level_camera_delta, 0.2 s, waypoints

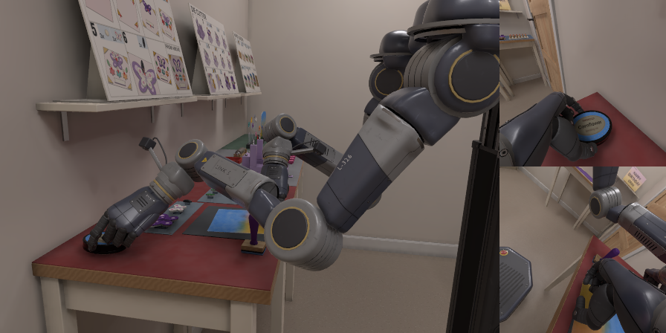R 67 310 786, 0 100 0, -19 -1 -98, 12, tips 17 28 106, 18 66 108, 6 43 75, -10 40 66, -21 39 60. L -280 303 677, -55 80 25, 44 2 90, 40, tips 15 -8 124, 16 -83 125, 6 -45 63, -10 -43 56, -22 -41 51. Base. Camera 1144, 0 22 98, 100 -1 0

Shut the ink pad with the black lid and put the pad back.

R500497500500500499501t501500500i500500500m500500500r500501499l500500499 L500500499500500500486t502467494i503533493m500500500r500500500l501501501 B500500500
